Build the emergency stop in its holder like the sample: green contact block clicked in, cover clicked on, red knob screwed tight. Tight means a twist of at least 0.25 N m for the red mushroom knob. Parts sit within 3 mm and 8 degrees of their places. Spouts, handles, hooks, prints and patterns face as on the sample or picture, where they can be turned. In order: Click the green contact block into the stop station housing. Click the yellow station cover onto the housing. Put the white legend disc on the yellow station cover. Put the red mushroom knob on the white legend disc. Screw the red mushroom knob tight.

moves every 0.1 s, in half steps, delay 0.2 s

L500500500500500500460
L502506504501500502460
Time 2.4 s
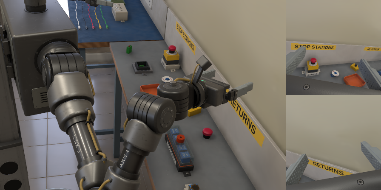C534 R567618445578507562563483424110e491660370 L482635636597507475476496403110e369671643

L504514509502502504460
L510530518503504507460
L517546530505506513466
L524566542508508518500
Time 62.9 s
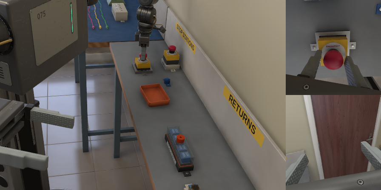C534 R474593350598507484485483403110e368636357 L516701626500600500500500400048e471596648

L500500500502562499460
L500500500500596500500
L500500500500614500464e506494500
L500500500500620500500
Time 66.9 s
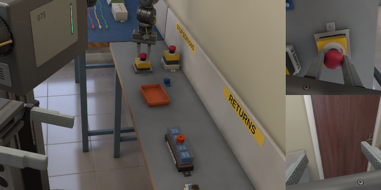C534 R474593350598507484485483403110e367635356 L516701626500600500403500523035e474593648

hold
L500500500500500500500
hold
L500500500500488500512
L500500500500462500500e494506502
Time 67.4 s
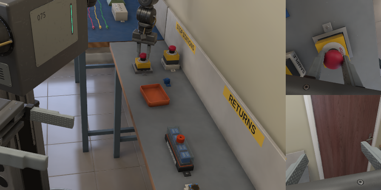C534 R474593350598507484485483403110e367636356 L516701625500600500406500533035e474592648

L500500500500432500500
L500500500499402498500
L499500503500386500500e490510502
L500498500500380500500
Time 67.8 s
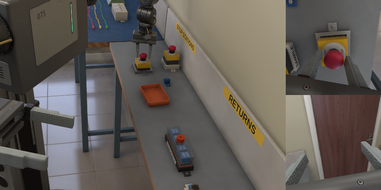C534 R474593350598507484485483403110e368636357 L516701625500600500400500502047e474593648

L502498499500380500500
L500500500500378500500e496506502
L500502500500378500500
L500500500500378500500
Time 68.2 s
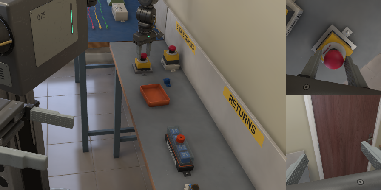C534 R474593350598507484485483403110e367635356 L516700626500600500430500429047e472595648

L500500500500392500500e494510502
L500498500500416500500
L500500500500458500460
L498500501500504500460
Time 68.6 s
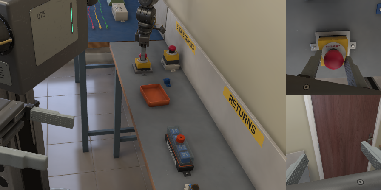C534 R474593350598507484485483403110e368636357 L516701626500600500500500400047e472596648

L500500500500548500460
L500500500500582500460
L500500500500600500490e506496500
L500500500500604500490
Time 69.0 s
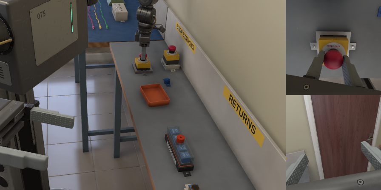C534 R474593350598507484485483403110e368636357 L516701626500600500499500400036e471596648

L500500500500598500490
L500500500500586500500e502498499
L502500499500574500500
L502500499500568500500
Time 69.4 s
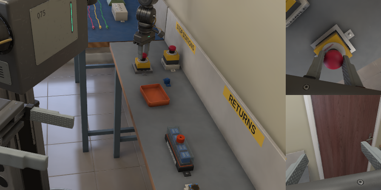C534 R474593350598507484485483403110e368636357 L516701626500600500431500428036e472594648

L502500499500568500500
L500500500500568500500
L500500500500568500500e498502501
L500500500500570500500
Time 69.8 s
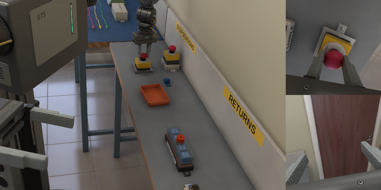C534 R474593350598507484485483403110e368635357 L516701625500600500405500468036e473594648

L501500502500570500500
L501500502500568500500
L500500500502554499500
hold
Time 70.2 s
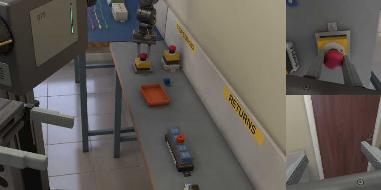C534 R474593350598507484485483403110e368636357 L516701626500600500401500515036e473594648

hold
hold
L501500502499476498512
L501500502499446498500e490508502
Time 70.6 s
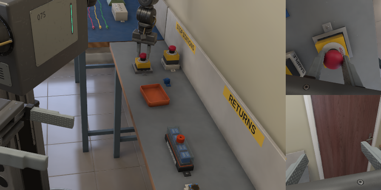C534 R474593350598507484485483403110e368636357 L516701625500600500406500533036e474593648

L500500500500414500500
L500500500500394500500
L500498500500382500500e498504501
L500500500500380500500
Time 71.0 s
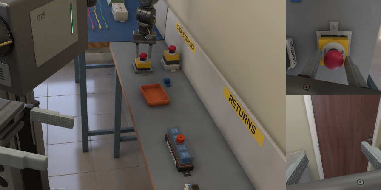C534 R474593350598507484485483403110e367636356 L516701626500600500400500492048e473594648

L500500500500380500500e496510502
L500500500500380500500
L500498500500376500500e494512500
L500500500500382500500
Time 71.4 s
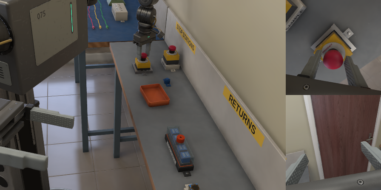C534 R474593350598507484485483403110e368636357 L516701626500600500438500422048e473595648

L500500500500404500500
L500500500502434499460
L500500500500490500460
L500500500500542500460e498502501
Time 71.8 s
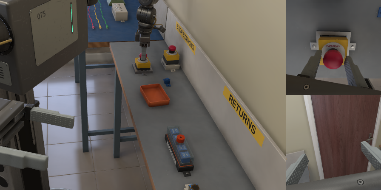C534 R474593350598507484485483403110e368636357 L516701626500600500505500400048e472596648

L500500500500570500460
L500500500500576500490
L500500500500576500490
L500500500500576500490e500498500
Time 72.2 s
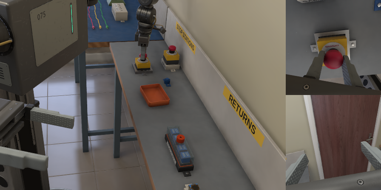C534 R474593350598507484485483403110e368636357 L516701626500600500480500402036e471596648

L500500500500576500500
L500500500500576500500
L502500499500576500500
L500500500500576500500
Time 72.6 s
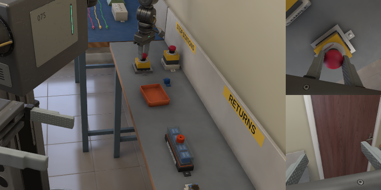C534 R474593350598507484485483403110e368636356 L516701626500600500439500421036e472595648

L502500499500576500500e503500501
L500500500500576500500
L500500500500576500500
L501502502499576498500
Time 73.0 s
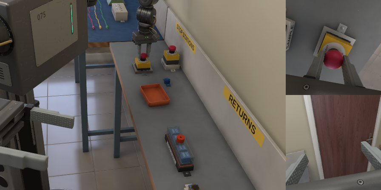C534 R474593350598507484485483403110e368636357 L516701625500600500405500468036e473594648

L501500502500576500500e500496500
L500500500500570500500
L500500500500546500500
hold
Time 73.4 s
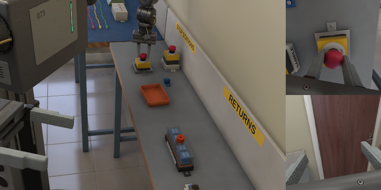C534 R474593350598507484485483403110e368636357 L516701626500600500402500519036e474593648

L500500500500504500500
hold
hold
L500500500500474500512
L500498500500446500500e492508501
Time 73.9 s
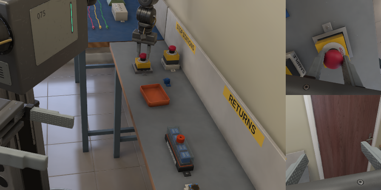C534 R474593350598507484485483403110e368636357 L516701626500600500406500533036e474593648

L500498500500414500500
L500498500500394500500
L500500500500382500500e494508502
L500502500500380500500
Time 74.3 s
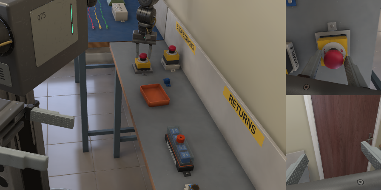C534 R474593350598507484485483403110e367636356 L516701626500600500400500502048e473594648

L502500499499378498500
L500500500500378500500e498506501
L500500500500378500500
L500500500500382500500e496510500
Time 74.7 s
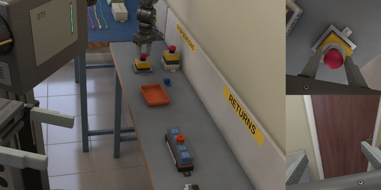C534 R474593350598507484485483403110e368636357 L516701626500600500430500429048e472595648

L500500500500402500500
L500498500500436500460
L500498500500492500460
L500500500500542500460
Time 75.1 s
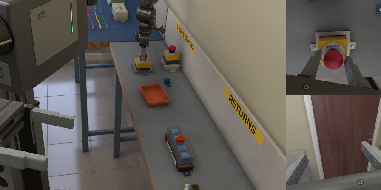C534 R474593350598507484485483403110e368636357 L516701626500600500500500400048e471596648

L500500500500570500464e503502501
L500502500500576500500
L500502500500576500500
L500502500502576499500
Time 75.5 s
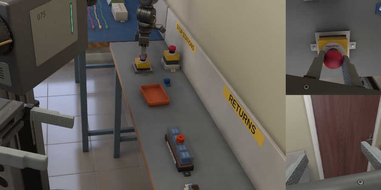C534 R474593350598507484485483403110e368636357 L516700626500600500486500401035e472596648

L500502500500576500500e500500500
L501502502500576500500
L501502502500576500500
L501502502502576499500
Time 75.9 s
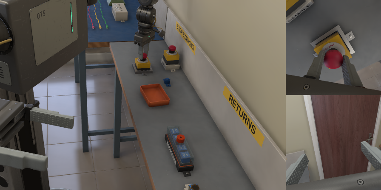C534 R474593350598507484485483403110e367636357 L516701625500600500438500421035e472595648

L500502500500574500500
L500502500500576500500e500500500
L501502502500576500500
L503502501500574500500
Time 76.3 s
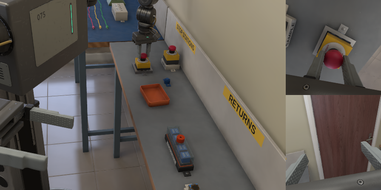C534 R474593350598507484485483403110e368636357 L516701625500600500408500462035e473594648

L500500500500492500500
hold
hold
hold
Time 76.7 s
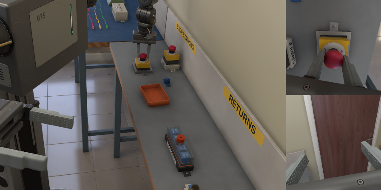C534 R474593350598507484485483403110e367635356 L516701625500600500400500500035e473593648

hold
R500502500 L500500500500494500522
hold
L500500500500496500500
hold
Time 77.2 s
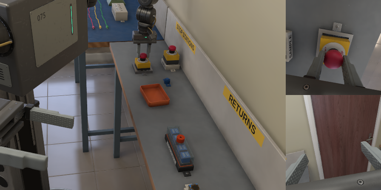C534 R474593350598507484485483403110e367636356 L516701625500600500401500484041e473593648

hold
L500488500e490504502
L499474498
L493448490
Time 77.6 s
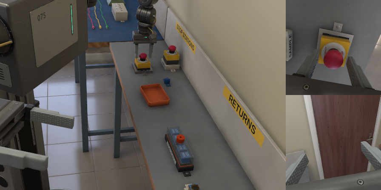C534 R474593350598507484485483403110e367636356 L516701625500600500402500482057e473593648

L483430481
L475424472
R499500498 L471432467
L475452472e482476499
